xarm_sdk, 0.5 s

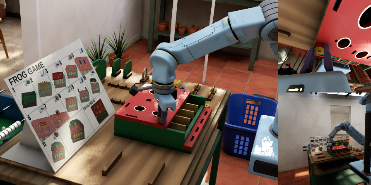R 476 311 112, 0 0 -100, 57 -82 0, 25. Camera 147 1438 730, 31 -85 -42, -93 -36 5
arm.set_servo_cartesian([475.6, 310.8, 112.3, 179.9, -0.1, 34.9])
arm.set_gripper_position(295)

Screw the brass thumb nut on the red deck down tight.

arm.set_servo_cartesian([476.9, 310.5, 112.3, 179.9, -0.6, 35.4])
arm.set_gripper_position(427)
